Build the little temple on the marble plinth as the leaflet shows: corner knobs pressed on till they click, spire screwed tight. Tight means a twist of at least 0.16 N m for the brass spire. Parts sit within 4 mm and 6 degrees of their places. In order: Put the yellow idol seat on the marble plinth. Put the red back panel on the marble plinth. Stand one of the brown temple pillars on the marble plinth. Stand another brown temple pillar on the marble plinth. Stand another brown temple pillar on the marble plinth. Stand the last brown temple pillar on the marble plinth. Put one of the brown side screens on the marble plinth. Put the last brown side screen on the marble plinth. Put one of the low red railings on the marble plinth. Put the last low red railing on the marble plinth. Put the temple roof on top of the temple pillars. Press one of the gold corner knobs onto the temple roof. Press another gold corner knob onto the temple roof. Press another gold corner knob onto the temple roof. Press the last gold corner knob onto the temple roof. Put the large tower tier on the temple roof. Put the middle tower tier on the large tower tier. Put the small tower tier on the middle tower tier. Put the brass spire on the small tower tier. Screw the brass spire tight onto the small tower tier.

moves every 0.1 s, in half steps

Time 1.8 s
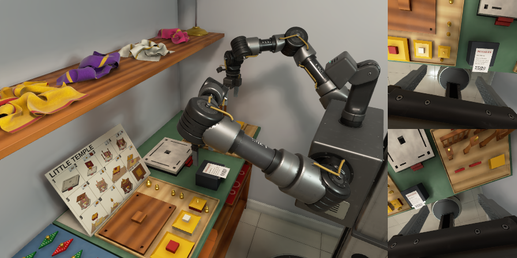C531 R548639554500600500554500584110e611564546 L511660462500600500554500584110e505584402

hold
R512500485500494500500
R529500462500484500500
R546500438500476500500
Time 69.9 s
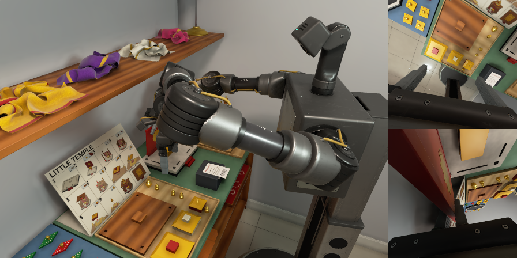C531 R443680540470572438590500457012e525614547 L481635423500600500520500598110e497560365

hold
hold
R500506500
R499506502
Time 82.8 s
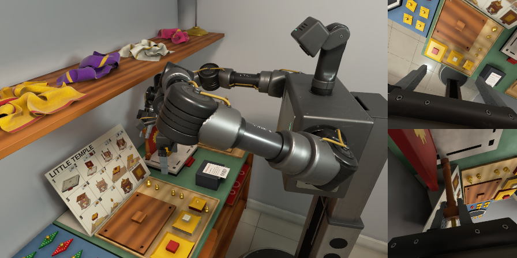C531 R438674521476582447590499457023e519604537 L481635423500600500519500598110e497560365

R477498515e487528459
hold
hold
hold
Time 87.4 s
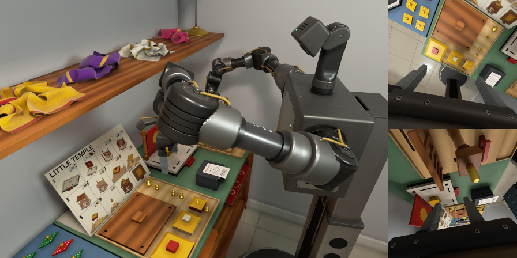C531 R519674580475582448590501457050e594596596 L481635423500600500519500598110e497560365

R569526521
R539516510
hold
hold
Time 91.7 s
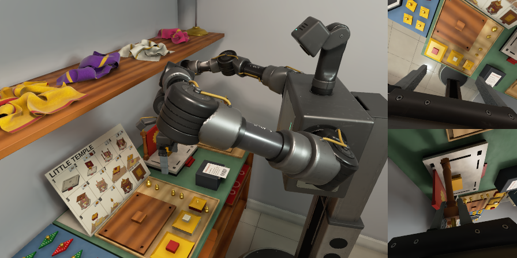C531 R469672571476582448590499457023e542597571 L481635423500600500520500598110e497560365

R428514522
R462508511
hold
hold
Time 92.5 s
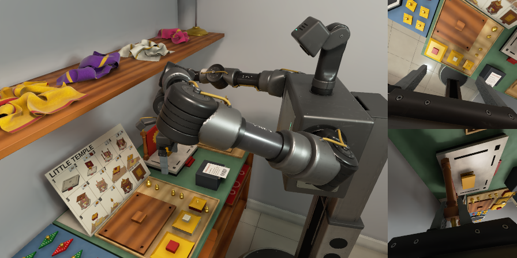C531 R459674574475582448590500457023e531608558 L481635423500600500520500598110e497560365

R498502493
R495504485
R494506487
R498508495
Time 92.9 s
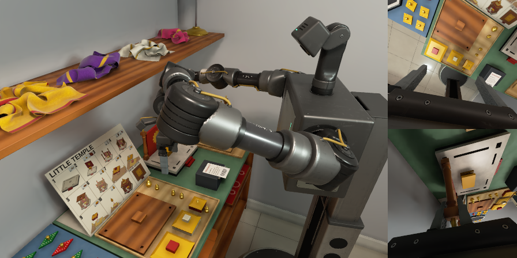C531 R458675572475582448590500457023e531608558 L481635423500600500519500598110e497560365

R500510500
R499512502
R500520500
R503526499
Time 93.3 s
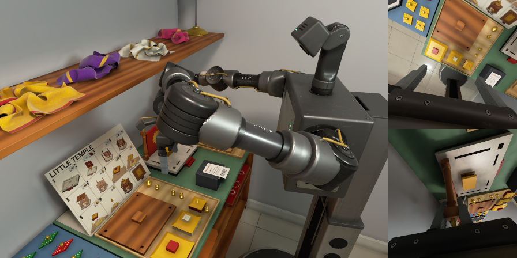C531 R458678572475582448590500457023e531611557 L481635423500600500519500598110e497560365

R500518500
R500506500
hold
hold
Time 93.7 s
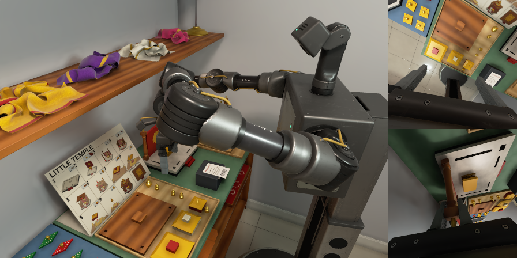C531 R458680572475582448590500457023e531613557 L481635423500600500519500598110e497560365

hold
R500504500500500500522
hold
hold
R500504500
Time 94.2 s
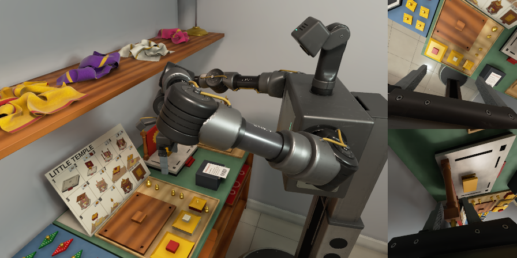C531 R458680572475582448590500457045e531614557 L481635423500600500520500598110e497560365

hold
hold
hold
hold
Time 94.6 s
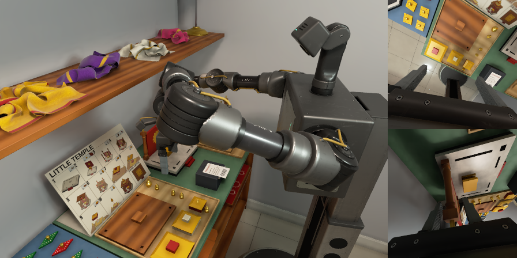C531 R458680572475582448590500457045e531614557 L481635423500600500519500598110e497560365

hold
hold
hold
hold
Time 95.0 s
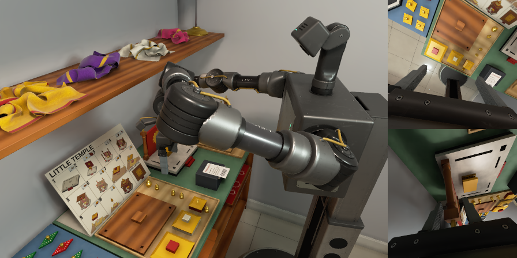C531 R458680572475582448590500457045e531614557 L481635423500600500520500598110e497560365

hold
hold
hold
hold
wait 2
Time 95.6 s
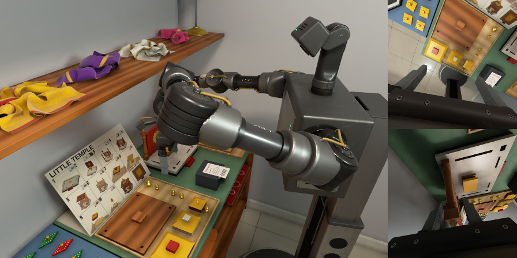C531 R458680572475582448590500457045e531614557 L481635423500600500520500598110e497560365

R511490521
R522480544e518494526
R531476554
R536480547
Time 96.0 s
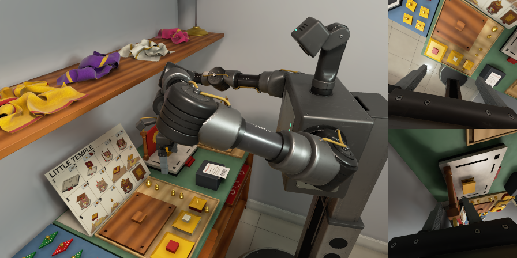C531 R463677580475582449590500457045e534612561 L481635423500600500519500598110e497560365

R548490531
R563500508e554428562
R583506484500500500500e579432580
R596510465e610454590
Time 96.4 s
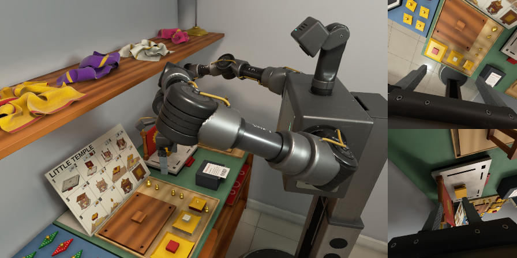C531 R476678581474582448590501456045e545600574 L481635423500600500519500598110e497560365

R600508454e626478587
R599506447
R594506441
R591508440
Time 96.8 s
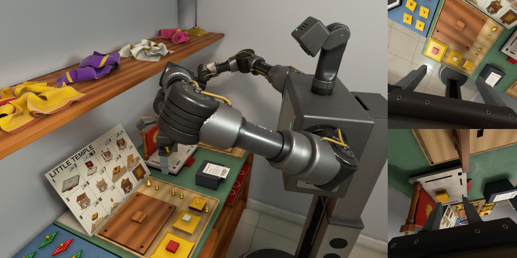C531 R496679570475582449590501457045e570598590 L481635423500600500520500598110e497560365

R577508447
R565506458
R537504475
hold
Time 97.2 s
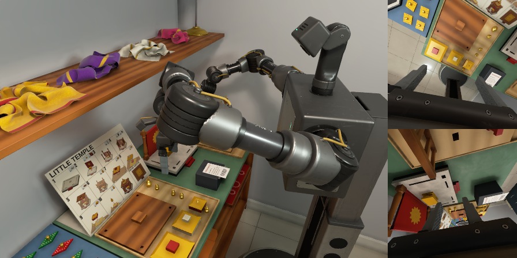C531 R507680563475582449590501457045e584599594 L481635423500600500519500598110e497560365

R501502498
hold
hold
B500500496
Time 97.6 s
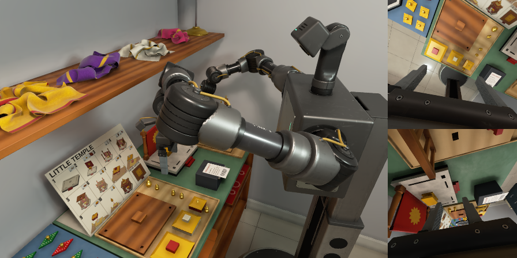C531 R507680563475582448590500457045e584599594 L481635423500600500520500598110e497560365

B500500483
B500500465
R503500503 L500500504 B500500452
R504500506 L502498507 B500500448
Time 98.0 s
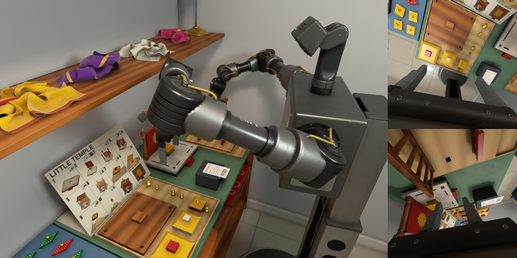C531 R522680573469582452585500447045e599599596 L480636438500600500530500595110e491560376

B500500454
B500500468
R498498495 B500500487
R495498492 L497502490
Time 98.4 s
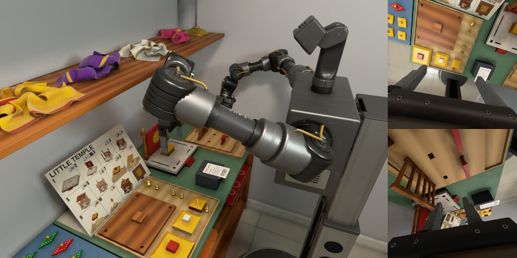C531 R534680581465582454580500440045e616599597 L481635449500600500538500593110e486560389

hold
hold
hold
hold
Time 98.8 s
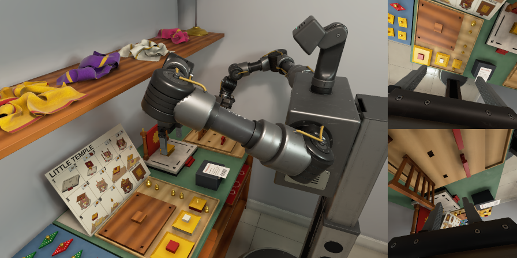C531 R533680580466582454580500440045e615599597 L481635448500600500538500593110e486560388

hold
hold
hold
hold
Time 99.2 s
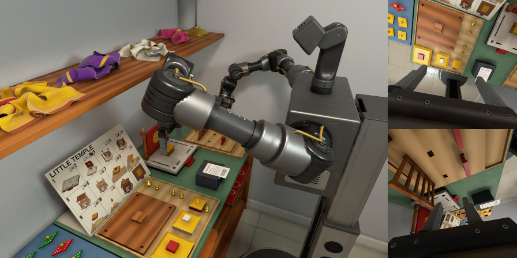C531 R533680580466582454580500440045e615599597 L481635448500600500538500593110e486560388

R500500504503500499500
R505500521511496493500
R510500538521492484505
R512500549527490480500
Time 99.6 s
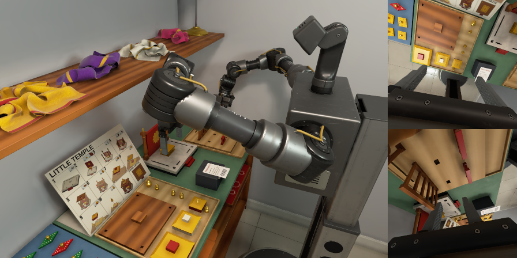C531 R535680585473588461582500443045e612597597 L481635448500600500538500593110e486560388

R512498554528488481500
R513498556530488481500
R514498554531488479500
R513498556533488480500
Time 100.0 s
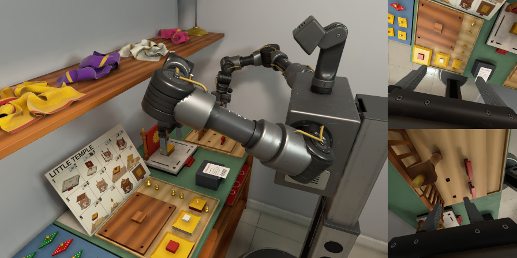C531 R537680597488597479587500450050e603592595 L481635448500600500538500593110e486560388

R511496555532488482500
R511496555532490484500
R510496548529490485500
R508496531519494490500
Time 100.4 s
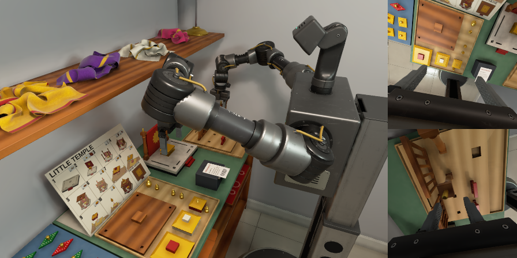C531 R539680606498600497590500456050e596589593 L481635448500600500538500593110e486560388

R502496511
hold
R500500500
hold
R506506507
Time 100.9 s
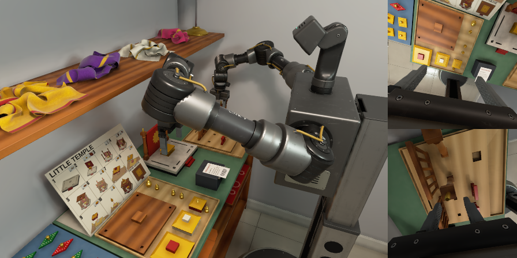C531 R540679608500600500590500457050e595588593 L481635448500600500538500593110e486560388

R514514520
R520518533
R520518537500498500500
R515514529
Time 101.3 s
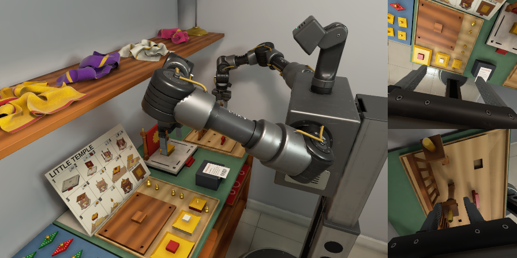C531 R543683614500600500591500458050e596590593 L481635448500600500538500593110e486560388

R507508515
hold
hold
R501498498500500500460
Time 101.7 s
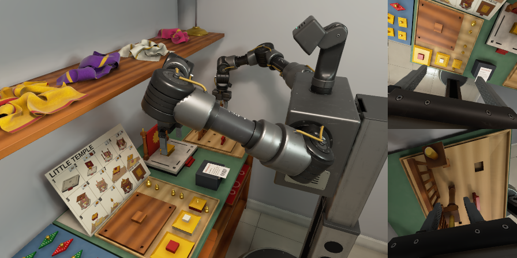C531 R544684615500600500591500458050e596591593 L481635448500600500538500593110e486560388

R500498500500500500460
R500500500500500500460
R500500500500500500460
R501500498500500500470
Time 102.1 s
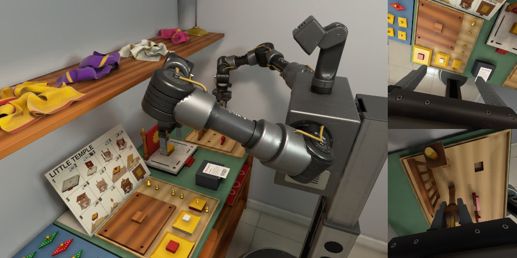C531 R544684615500600500591500458023e596591593 L481635448500600500538500593110e486560388

hold
hold
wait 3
R500476500
R499454497500502500500
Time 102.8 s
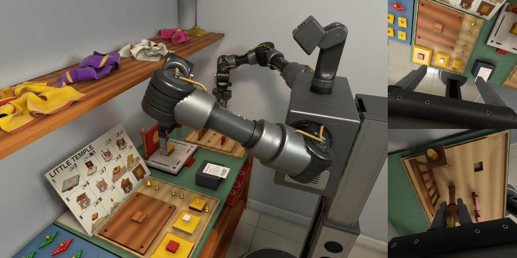C531 R544682615500600500591500458023e596590593 L481635448500600500538500593110e486560388

R493452485500508500500
R485468467500514500500e497480497
R471480440500524500500e491482495
R460488417500534500500
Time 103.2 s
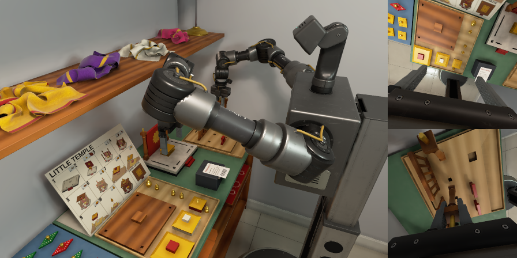C531 R540674607500600500584500446023e596585593 L481635448500600500538500593110e486560388

R453492402500538500500
R455494398500538500500
R453498395498540499500
R452498399498540499500e444486477
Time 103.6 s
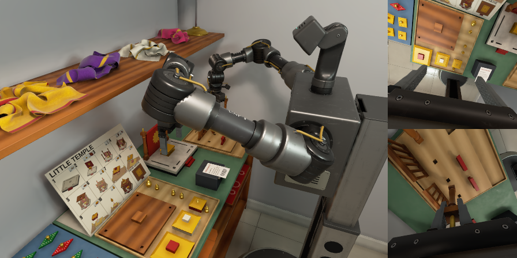C531 R530673586500600500566500425023e589585590 L481635448500600500538500593110e486560388

R450500398498540499500e436480470
R448498398499540502500
R448498398499540502500
R447498401500540500500e428492458
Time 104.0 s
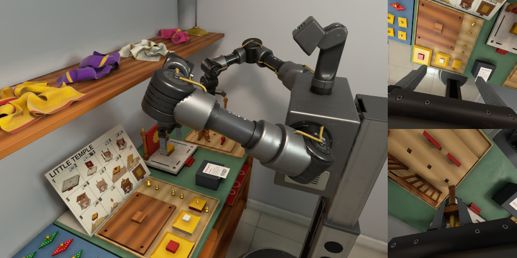C531 R521673567500600500545500411023e576583584 L481635448500600500538500593110e486560388

R445500401500540500500e424486451
R444500403500540500500e426492447
R442500404500540500500e427502443
R440498408499540502500e429506439
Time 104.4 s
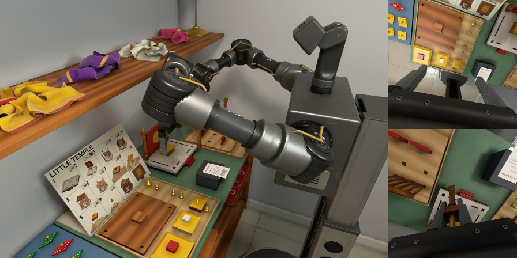C531 R507673545500600500515500401023e559582573 L481635448500600500538500593110e486560388

R440498409499540502500e431506434
R436498413498540499500e432494424
R433498416500540500500e434494418
R428498418499540502500e438504415
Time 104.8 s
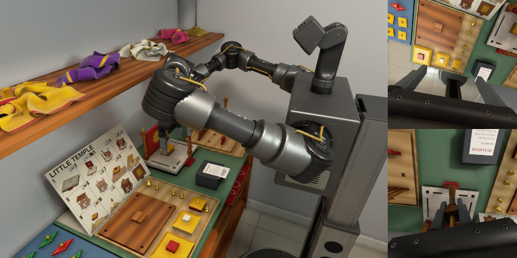C531 R496673529500600500489500401023e545581557 L481635448500600500538500593110e486560388

R427504422499538502500
R424508429500538500500
R428512441500534500500
R439512456501528503500
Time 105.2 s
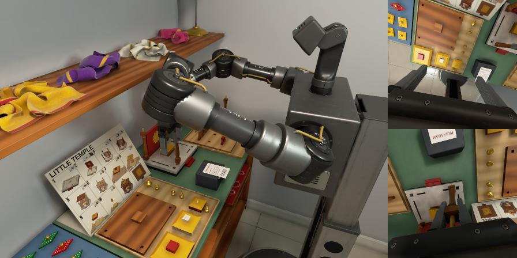C531 R479675513501600500461500408023e534586538 L481635448500600500538500593110e486560388

R464510476501516503500
hold
R500500500
hold
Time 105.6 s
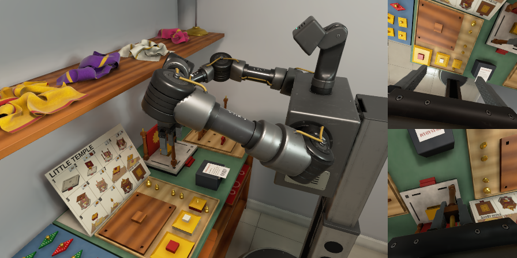C531 R476676511500600500457500410023e531588532 L481635448500600500538500593110e486560388

hold
R501500498
R502502494
R503510497498498499500
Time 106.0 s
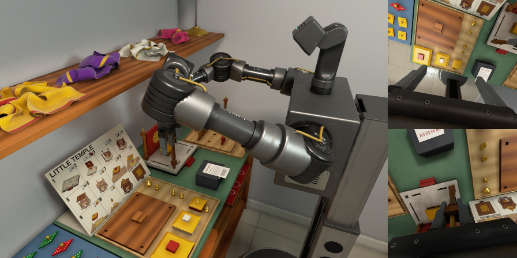C531 R476676510500600500457500410023e531588532 L481635448500600500538500593110e486560388

R503518499
R501526503500500500500
R500528500
R500520500
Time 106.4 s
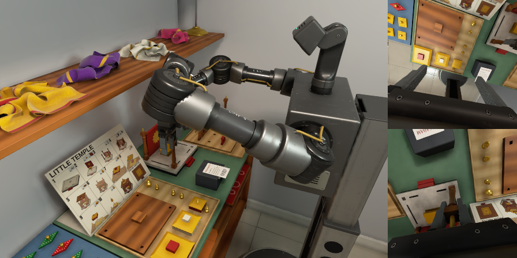C531 R476681510500600500457500410023e531591532 L481635448500600500538500593110e486560388

hold
hold
hold
R500502500500500500523
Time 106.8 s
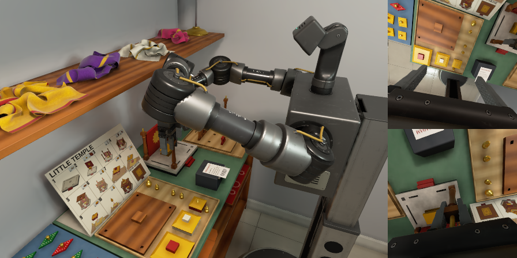C531 R476681510500600500457500410023e531592532 L481635448500600500538500593110e486560388

hold
hold
hold
hold
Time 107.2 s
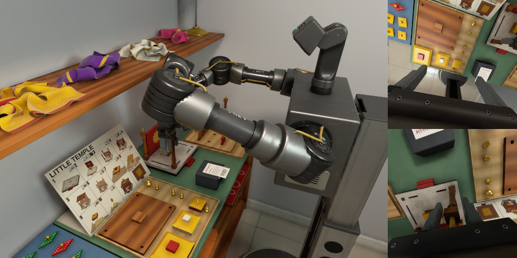C531 R476682510500600500457500410046e530592532 L481635448500600500538500593110e486560388

R502498501
hold
hold
hold
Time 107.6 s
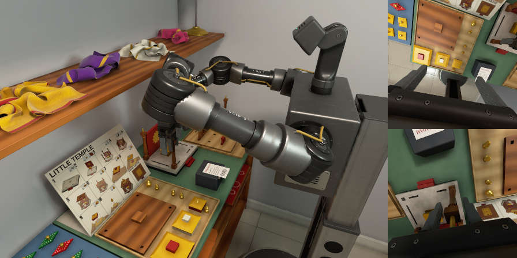C531 R476682511500600500457500410046e531592532 L481635448500600500538500593110e486560388

hold
hold
hold
hold
R524490487
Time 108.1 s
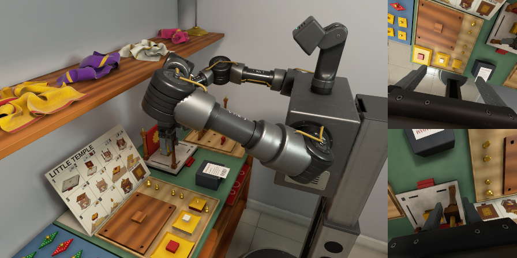C531 R476681511500600500457500410046e531592532 L481635448500600500538500593110e486560388

R544480478
R549478482
R544482497e516474532
R541490528e525466543
